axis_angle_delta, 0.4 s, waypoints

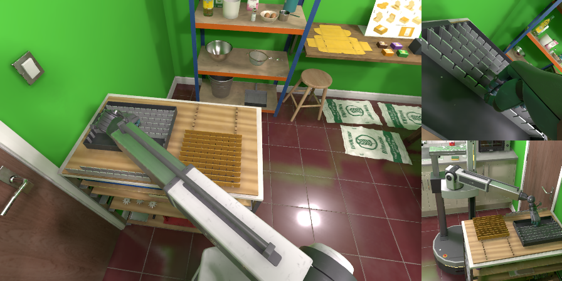R 549 660 931, 2 2 -100, 99 14 3, 0, tips 15 40 123, 24 56 122, 6 55 123, -8 28 65, -17 31 56. Base. Head 10 53. Camera 26 187 1669, 59 11 -80, 18 -98 0

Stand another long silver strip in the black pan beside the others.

position: 0.0 0.0 0.0; gripper: 0.6; thumb: 0.0 -0.3 0.0; index: 0.0 0.3 0.1; middle: 0.0 0.3 0.0; ring: 0.0 0.0 0.0; little: 0.1 0.0 0.0
base: 0.0 0.0 0.0
